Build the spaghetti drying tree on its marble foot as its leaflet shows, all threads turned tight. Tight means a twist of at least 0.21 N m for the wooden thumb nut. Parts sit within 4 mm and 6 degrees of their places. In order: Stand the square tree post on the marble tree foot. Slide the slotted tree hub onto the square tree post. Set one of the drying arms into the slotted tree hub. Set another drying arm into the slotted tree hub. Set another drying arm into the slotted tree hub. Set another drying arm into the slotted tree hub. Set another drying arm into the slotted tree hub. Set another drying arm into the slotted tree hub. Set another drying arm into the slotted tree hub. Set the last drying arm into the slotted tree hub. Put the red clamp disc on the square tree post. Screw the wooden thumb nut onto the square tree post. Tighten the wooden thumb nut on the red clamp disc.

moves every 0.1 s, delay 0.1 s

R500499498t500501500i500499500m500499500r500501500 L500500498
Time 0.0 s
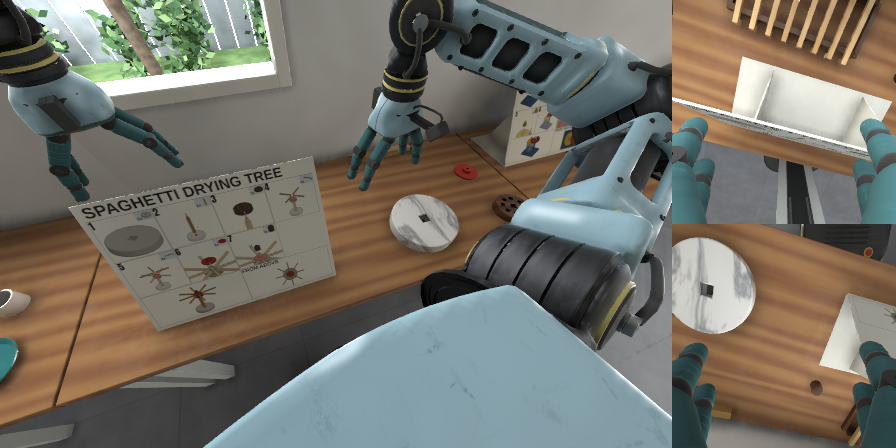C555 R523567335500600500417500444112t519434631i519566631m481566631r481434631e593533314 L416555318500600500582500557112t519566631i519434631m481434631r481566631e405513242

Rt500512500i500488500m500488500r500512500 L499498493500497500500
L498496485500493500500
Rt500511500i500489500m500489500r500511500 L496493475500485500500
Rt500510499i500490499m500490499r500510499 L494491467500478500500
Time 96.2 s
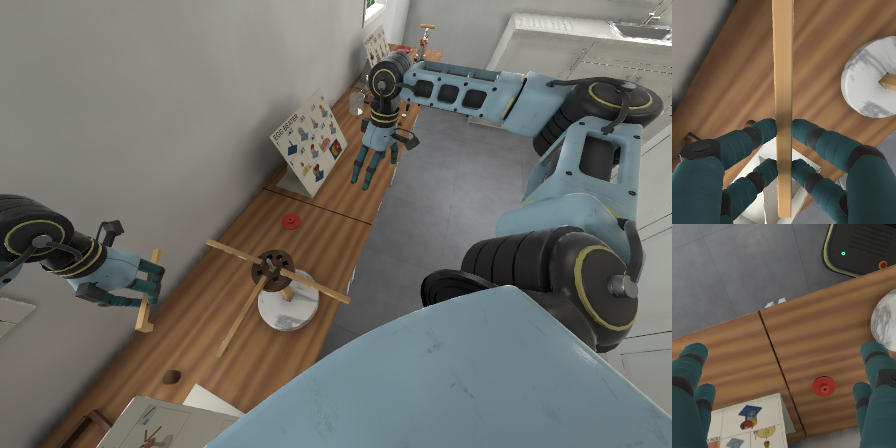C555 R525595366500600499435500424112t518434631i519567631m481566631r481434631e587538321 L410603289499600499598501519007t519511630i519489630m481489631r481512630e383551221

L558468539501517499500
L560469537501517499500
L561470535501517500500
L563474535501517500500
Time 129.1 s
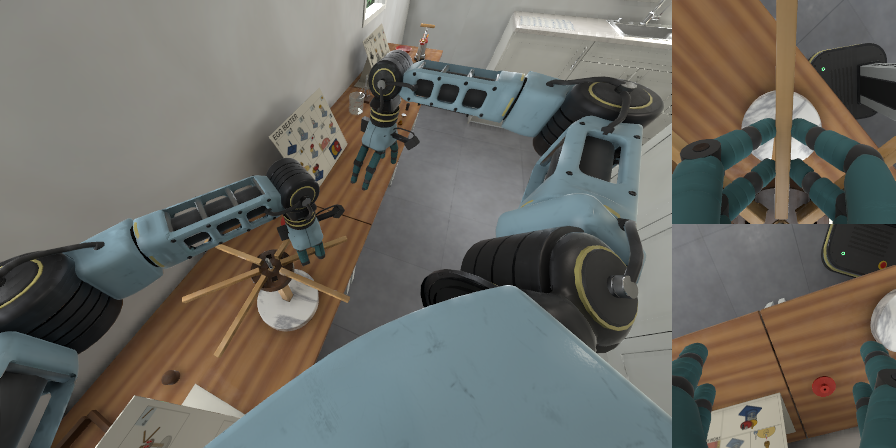C555 R524595365500600499435500424112t518434631i519567631m481566631r481434631e586538321 L483615313502600500541499409006t519511631i519488630m481488631r481510631e423555263

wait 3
Lt500495498i500510496m500510496r500490496
Lt500501500i500501500m500500501r500501500
Lt500502500i500498500m500498500r500502500
Lt500504500i500496500m500496500r500504500
Lt500504500i500495500m500496500r500504500
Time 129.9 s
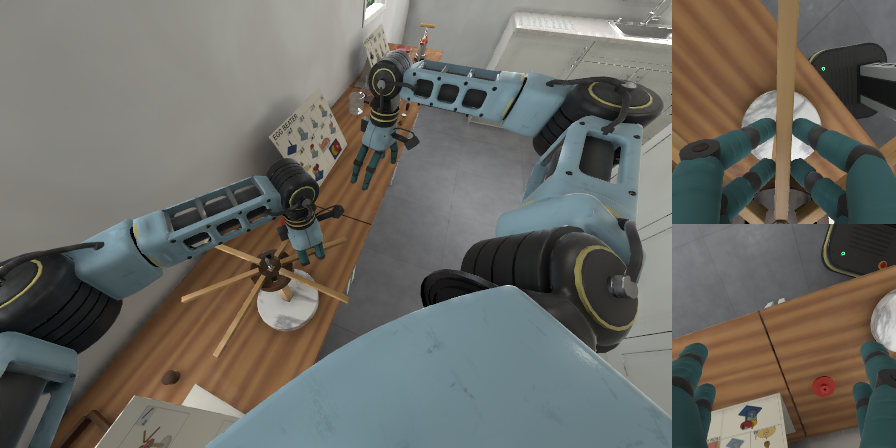C555 R524595365500600499435500424112t518434631i519567631m481566631r481434631e586538321 L482615313502600500541499409011t519514631i519486631m481485631r481513631e423555263

Lm500497500
Lt500502500i500498500m500499500r500504500
Lt500502500m500499500
hold
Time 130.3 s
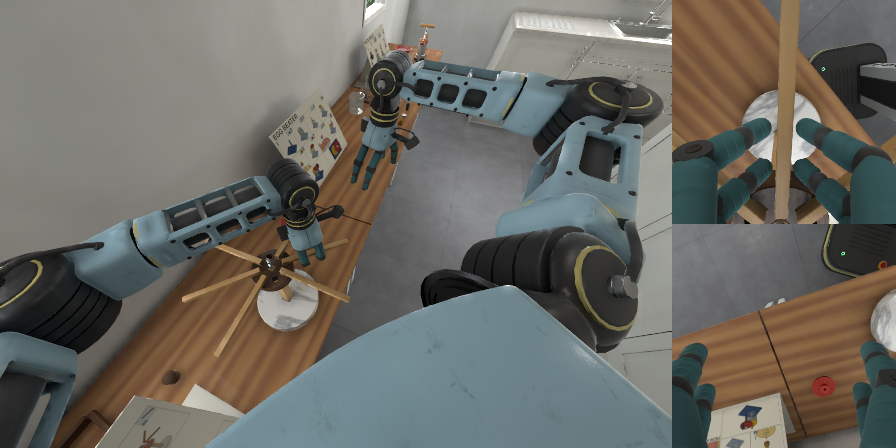C555 R525595365500600499435500424112t518434631i519567631m481566631r481434631e587538321 L482615313502600500541499409018t519517631i519483631m481483631r481517631e423555263

Li500499500
L500493499
L500483499
L496470496500498500500
L489460492500495500500
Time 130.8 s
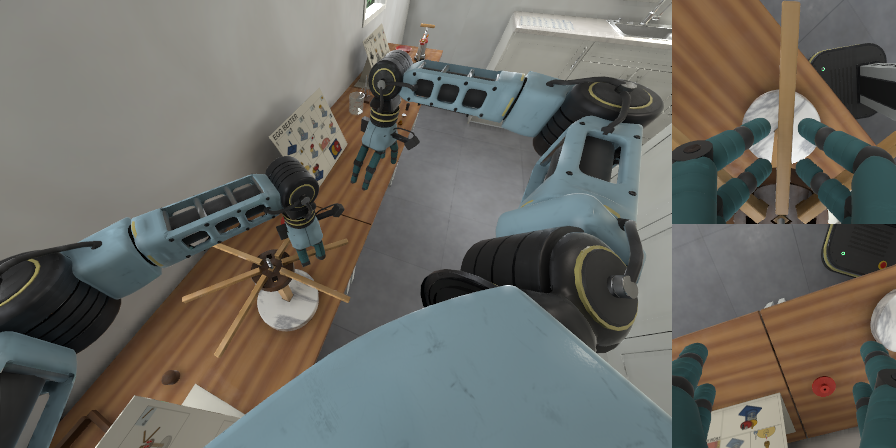C555 R525595365500600499435500424112t518434631i519567631m481566631r481434631e587538321 L483612313502600500542499409020t519518631i519482631m481482631r481518631e423553263

L475457485500491500500
L459461477500488500500
L444470469500485500500
L435479464499482501500
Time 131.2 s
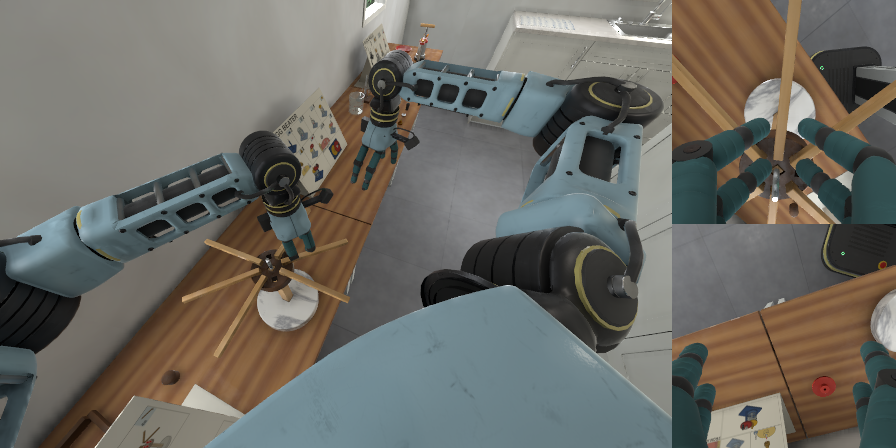C555 R524595365500600499435499424112t518434631i519567631m481566631r481434631e586538321 L473598308502600501551500414020t519518631i519482631m481482631r481518631e410548257

L432486462499480501500
L431492461498479501500
L431497461498479500500
L431500461498478500500
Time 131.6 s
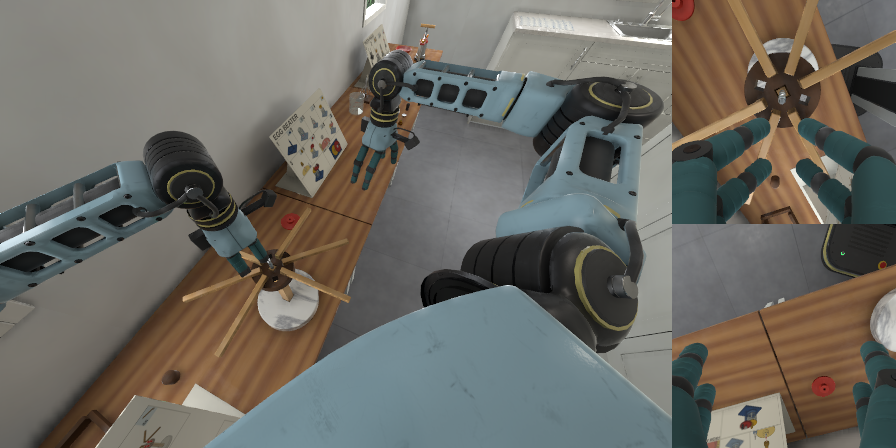C555 R525595365500600499435499424112t518434631i519567631m481566631r481434631e587538321 L451593296502600502569500428020t519518631i519482631m481482631r481518631e392547240

L431503460499477501500
L432506458499476501500
L434510455499475501500
L436514453498475501500
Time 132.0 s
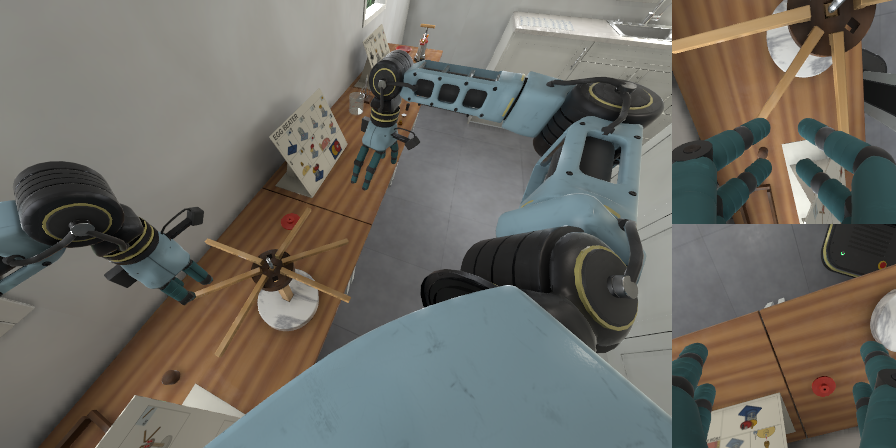C555 R525595365500600499435499424112t518434631i519567631m481566631r481434631e587538321 L428594283502600502586500449020t519518631i519482631m481482631r481518631e381548216

L439517451498474501500
L441519450498474500500
L443521448499473501500
L445524447499473501500
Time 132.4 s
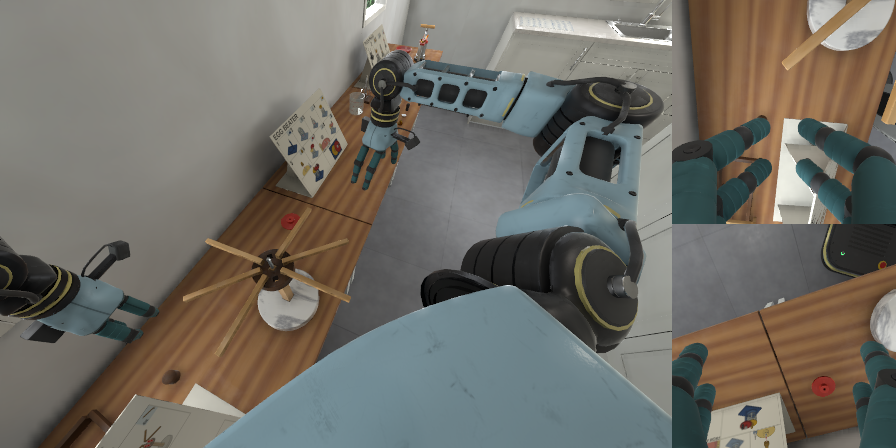C555 R525595366500600499435499424112t518434631i519567631m481566631r481434631e587538321 L407600267502600501597499477020t519518631i519482631m481482631r481518631e380549191

L448526445499473501500
L449527445499474501500
L451527444499474501500
L452528444499474501500
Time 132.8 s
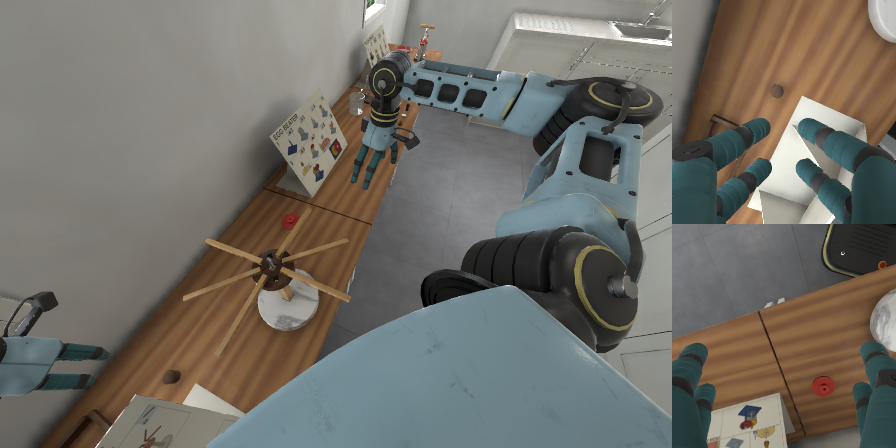C555 R525595366500600499435499424112t518434631i519567631m481566631r481434631e587538321 L389609249501600501600499509020t519518631i519482631m481482631r481518631e387547169

L454529444499474501500
L455530444500475501500
L456531443500475501500
L457532443500475501500
